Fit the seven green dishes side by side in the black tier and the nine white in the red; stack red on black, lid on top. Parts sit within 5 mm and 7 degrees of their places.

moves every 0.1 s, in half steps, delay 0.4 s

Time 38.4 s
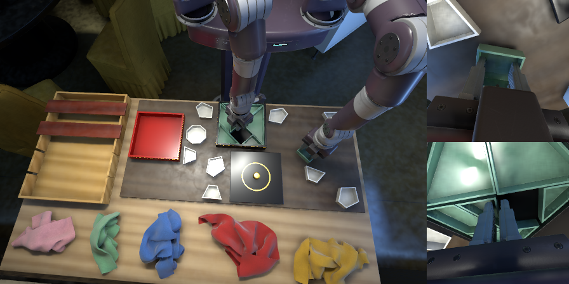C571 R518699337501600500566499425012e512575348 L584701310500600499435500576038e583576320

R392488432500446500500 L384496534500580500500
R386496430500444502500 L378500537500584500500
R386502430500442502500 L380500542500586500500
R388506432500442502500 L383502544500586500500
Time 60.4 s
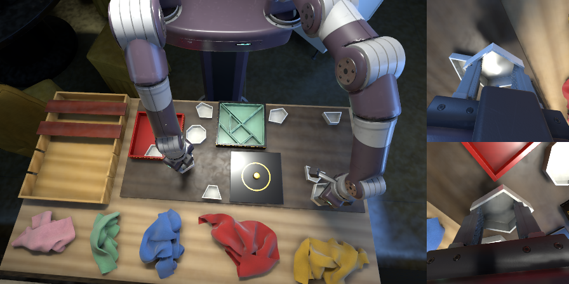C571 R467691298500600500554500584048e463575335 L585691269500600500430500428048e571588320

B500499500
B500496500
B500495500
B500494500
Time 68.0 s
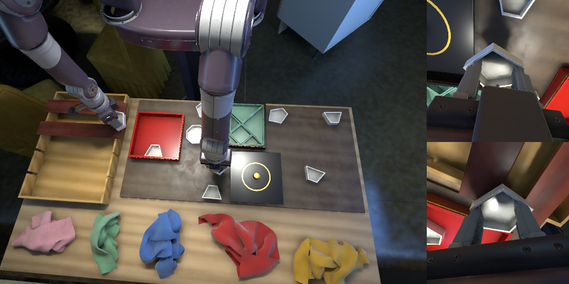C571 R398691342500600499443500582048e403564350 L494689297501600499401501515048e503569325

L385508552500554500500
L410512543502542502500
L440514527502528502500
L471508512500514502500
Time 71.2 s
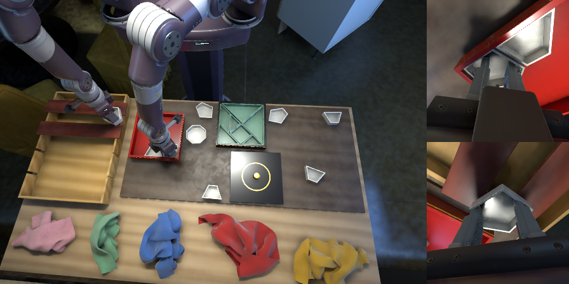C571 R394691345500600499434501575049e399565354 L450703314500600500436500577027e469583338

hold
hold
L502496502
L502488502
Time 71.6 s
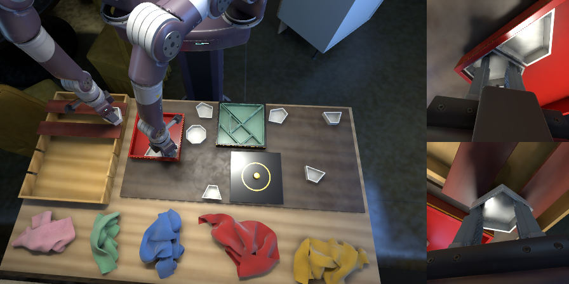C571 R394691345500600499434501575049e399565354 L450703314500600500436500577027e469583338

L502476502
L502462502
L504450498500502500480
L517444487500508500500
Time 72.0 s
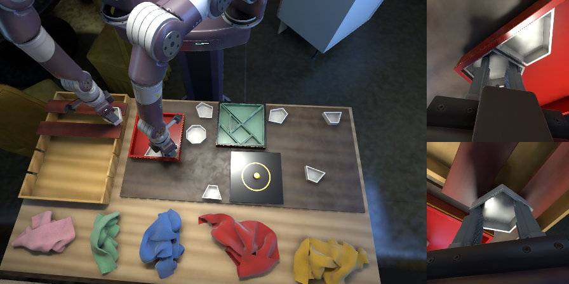C571 R394691345500600499434501575049e399565354 L450702314500600500436500577027e469583338

L534446472500518500500
L557466449500530500500
L574488432500538500500
L580498424500542500500
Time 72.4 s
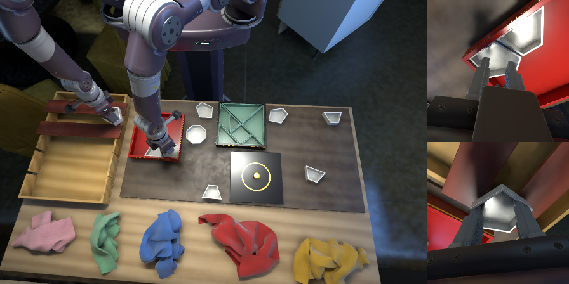C571 R394691345500600499434501575049e399565354 L450693313500600499437500578012e470576339

L582500424500542500500
L582500424498542500500
L582500424498544500500
L582502424498544498500
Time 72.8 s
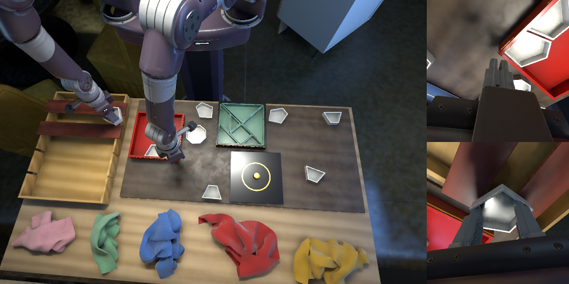C571 R394691345500600499434501575049e399565354 L463688301499600500457500590004e480571334

L580508428498542498500
L563512443498532500500
L542514462498520500500
L521510483498510498500
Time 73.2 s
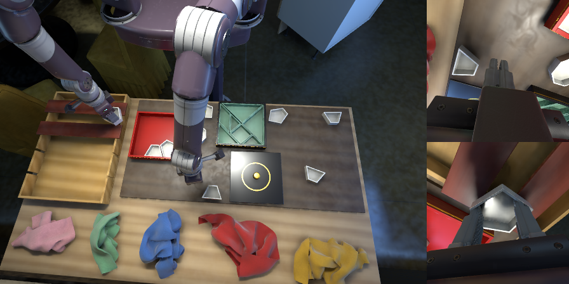C571 R394691345500600499434501575049e398565354 L480688284499600500488500599004e493575326

L506502496
hold
hold
hold
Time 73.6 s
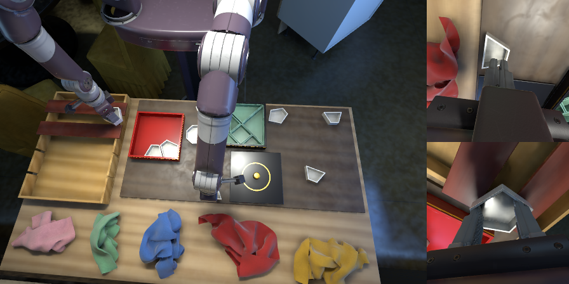C571 R395691345500600499434501575049e398565354 L492691273499600500509500600004e502583322

hold
hold
hold
L500498504
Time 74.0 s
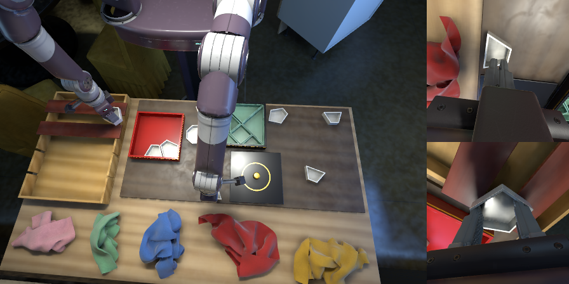C571 R394691345500600499434501575049e399565354 L492691273500600500509500600004e502584321

hold
hold
hold
L502522500
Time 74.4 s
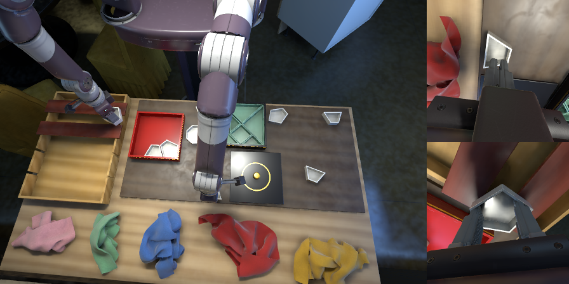C571 R394691345500600499434501575049e398565354 L492691273500600499509501600004e502584321

L502546500
L502556502
L502552502
L502538502
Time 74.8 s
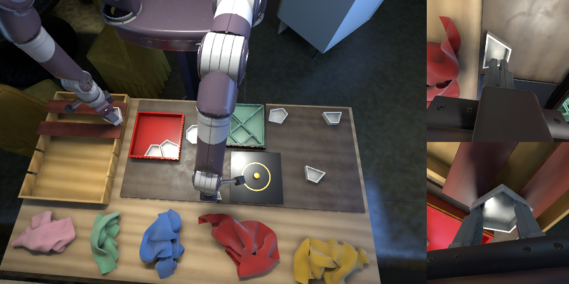C571 R394691345500600499434501575049e398565354 L492691273500600499509501600004e502584321

L502524502498500502521
L500510502
hold
hold
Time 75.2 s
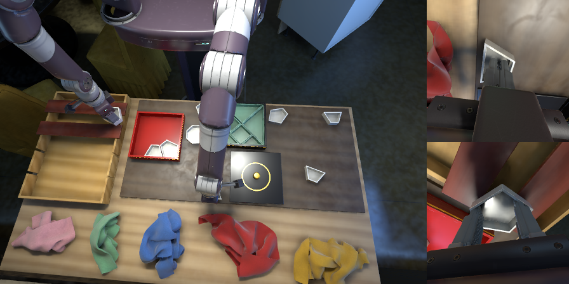C571 R394691345500600499434501575049e398565354 L492703273500600500509500600004e502595321

L502498502500500500505
L502492502
L502480502500500500508
L500456502
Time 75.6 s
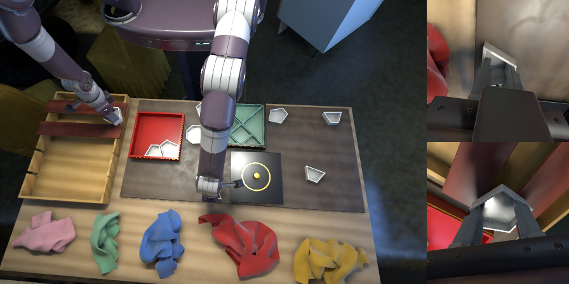C571 R394691345500600499434501575049e399565354 L492705273500600499509501600022e502598321

L498436506500498500500
L487432521500484500500
L472442545500466500500
L450464573500442500500
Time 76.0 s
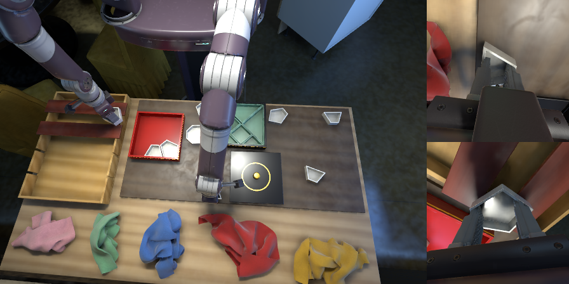C571 R394691345500600499434501575049e398565354 L492703273500600500509500600024e502596321

L435486597502422500500
L428498606502414500500
L426500608502414500500
L426498608502414500500
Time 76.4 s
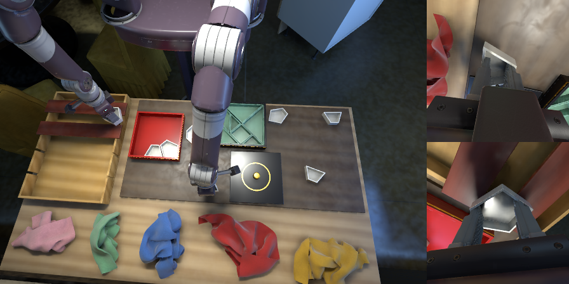C571 R394691345500600499434501575049e399565354 L488690279499600498491502600024e500581323

L426498608502412500500
L426504608502412502500
L430508604502416502500
L448512581502436500500
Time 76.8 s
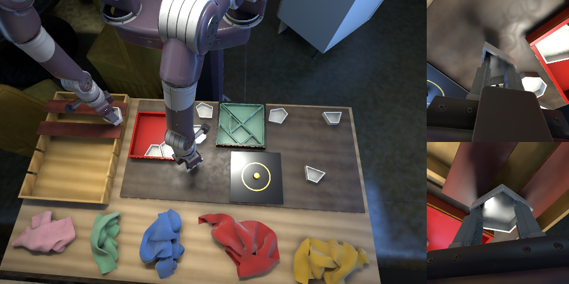C571 R394691345500600499434501575049e399565354 L472689302500600498434501575024e487571330

L467514554502458500500
L484510529502478502500
hold
hold
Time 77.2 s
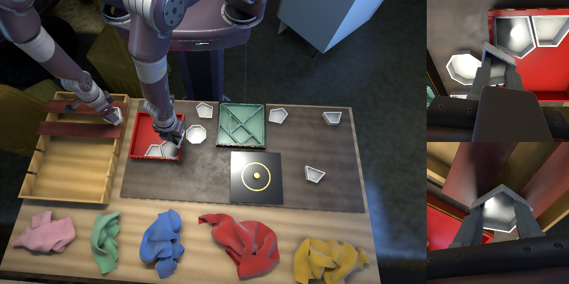C571 R394691345500600499434501575049e399565354 L456690324500600499402501522024e473568341

hold
hold
hold
hold
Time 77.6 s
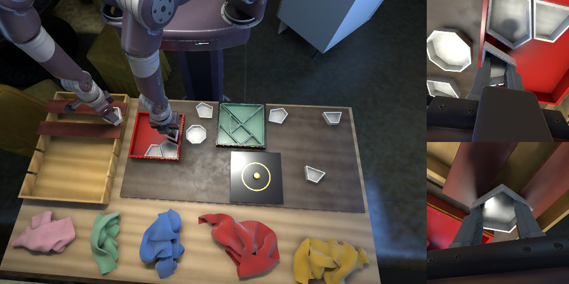C571 R394691345500600499434501575049e399565354 L453692329500600499400500508024e468569345

hold
hold
hold
hold
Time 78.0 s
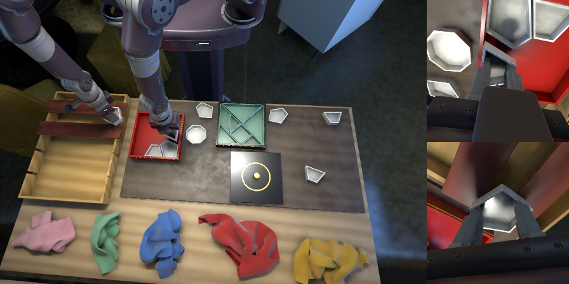C571 R394691345500600499434501575049e399565354 L453692329500600500400500508024e468569345

hold
hold
hold
hold
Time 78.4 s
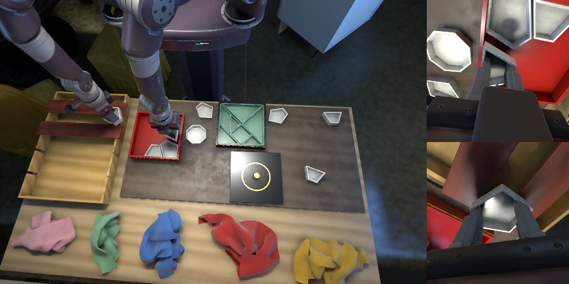C571 R394691345500600499434501575049e399565354 L453692329500600500400500508024e468569345

hold
hold
hold
hold
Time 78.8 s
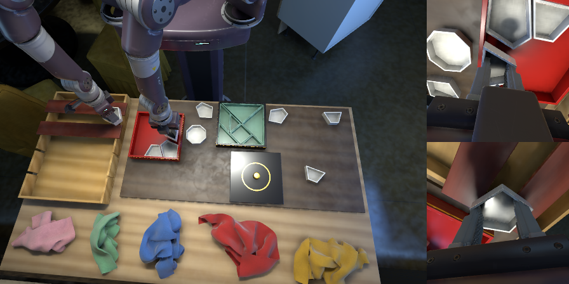C571 R394691345500600499434501575049e399565354 L453692329500600500400500508024e468569345

hold
L500506502
L500512502500498500500
L502518502
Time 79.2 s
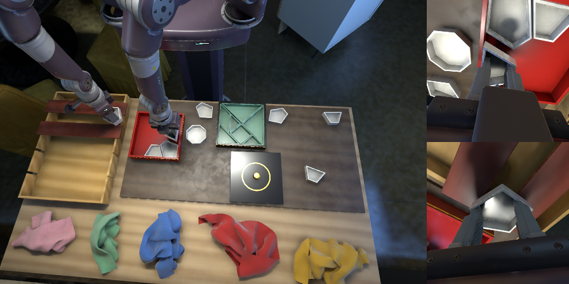C571 R394691345500600499434501575049e399565354 L453692329500600500400500508024e468569345

L502522502
L502526500
L504524498
L506522496
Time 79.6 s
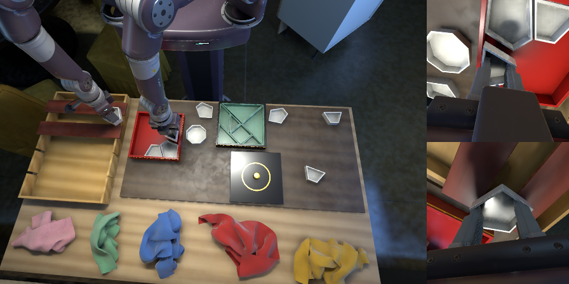C571 R394691345500600499434501575049e399565354 L453694329500600500400500507024e468571345

L506516494
L504510498
L502506500498500502490
L502502502498500502490
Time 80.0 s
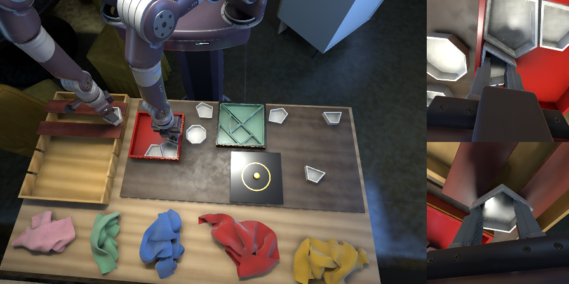C571 R394691345500600499434501575049e399565354 L453700328500600500400500507024e467576344

L502498502500500500492
L502498502500500500492
L502498502
L502488502
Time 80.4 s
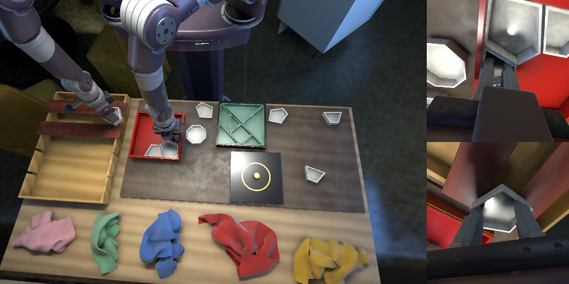C571 R394691345500600499434501575049e399565354 L453703328499600499400499507014e467579343

L502476502
L502462502
L506450502500500500524
L526444505500496500500
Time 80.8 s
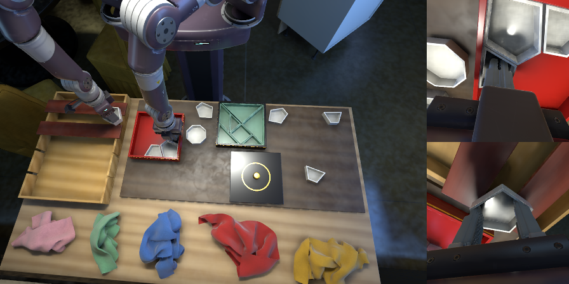C571 R394691345500600499434501575049e399565354 L453702328499600499400499507003e467579343

L551448513500492500500
L585466519500486500500
L613488524502482498500
L625498529502480498500
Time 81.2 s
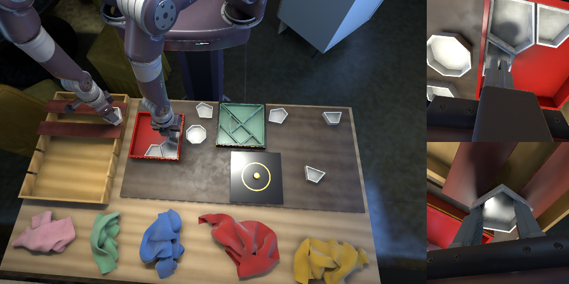C571 R394691345500600499434501575049e399565354 L454693328499600499400499507018e468572344

L627500531500480500500
L627500531500480500500
L627500529500480498500
L627500529500478496500
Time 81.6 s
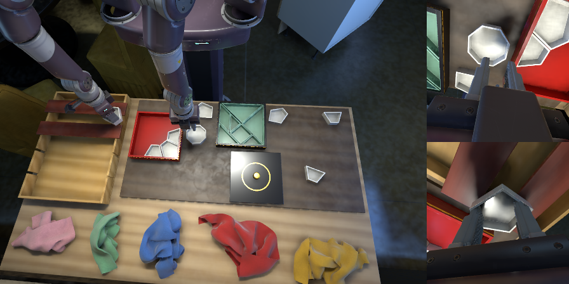C571 R394691345500600499434501575049e399565354 L477688332499600499400499494027e482562340

L627498529500478498500e620506474
L627500531500480498500e633506485
L625500531500480498500e640506504
L625500531500480496500e641504522
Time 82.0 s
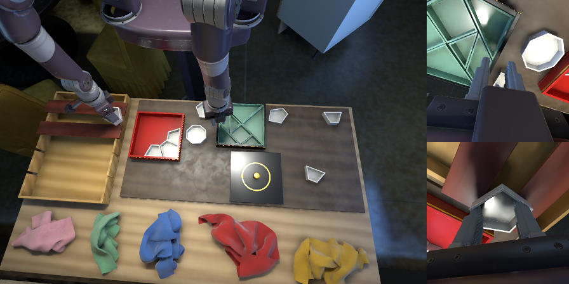C571 R394691345500600499434501575049e398565354 L501688337499600499402499481027e498561335

L625500529500480496500e638502538
L625504529500478498500e631504551
L621508529502480498500e615506558
L595512523502484496500e582512546
